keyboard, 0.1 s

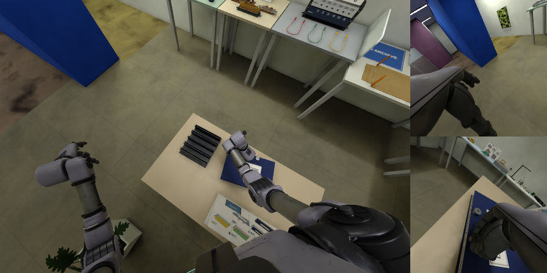R 281 938 226, 0 100 0, 82 0 -57, 16, tips 14 29 124, 22 61 125, 5 58 125, -12 43 56, -28 40 51. L -556 654 168, 0 99 15, 70 11 -70, 96, tips 15 12 123, 26 -105 124, 5 -106 125, -16 -106 122, -40 -102 103. Base. Camera 1766, 0 93 36, 100 0 0

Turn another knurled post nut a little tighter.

R> s1 x15 index 0 -1 -1
